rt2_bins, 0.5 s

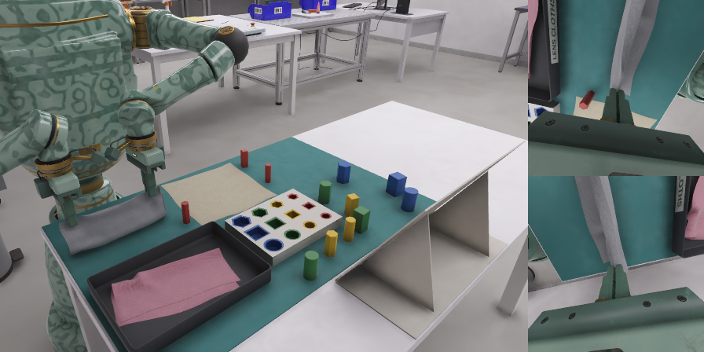R 378 -139 844, 5 0 -100, 100 -1 5, 2. L 383 53 843, 5 0 -100, -100 1 -5, 2. Base. Camera 1198 -311 1367, -64 59 -49, 67 74 1

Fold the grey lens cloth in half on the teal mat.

0 150 128 108 129 144 128 255 150 127 109 128 144 129 255 128 128 128
